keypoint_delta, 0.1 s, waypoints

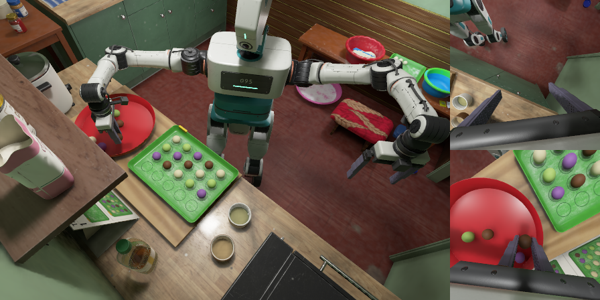R -419 876 606, 0 100 1, 18 1 -98, 33. L 504 718 360, 0 100 0, 99 0 -12, 128. Base. Camera 989, 3 85 53, 100 -4 0

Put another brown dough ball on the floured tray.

R555501454500501493504500503 L500500500500500499500500499 B501500500
